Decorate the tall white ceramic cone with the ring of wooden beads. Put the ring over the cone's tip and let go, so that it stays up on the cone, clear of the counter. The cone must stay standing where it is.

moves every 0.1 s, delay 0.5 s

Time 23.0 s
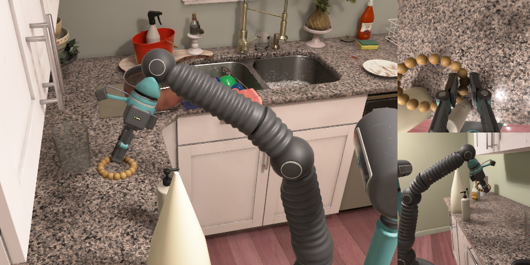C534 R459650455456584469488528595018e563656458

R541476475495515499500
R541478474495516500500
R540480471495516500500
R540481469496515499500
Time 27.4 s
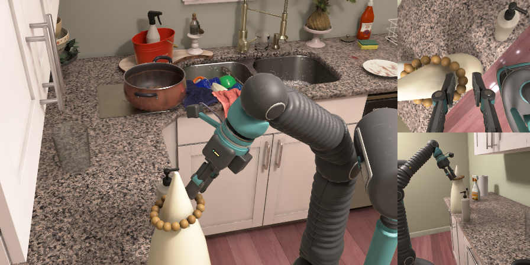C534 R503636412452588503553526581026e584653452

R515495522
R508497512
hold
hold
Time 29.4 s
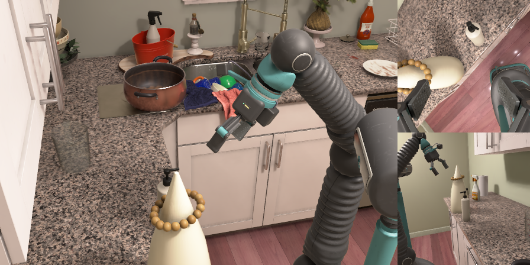C534 R516627431451587501552528581096e595654458

hold
hold
hold
hold
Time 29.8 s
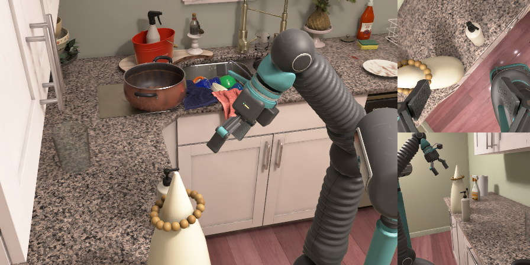C534 R516627431451587501552528581096e595654458

done
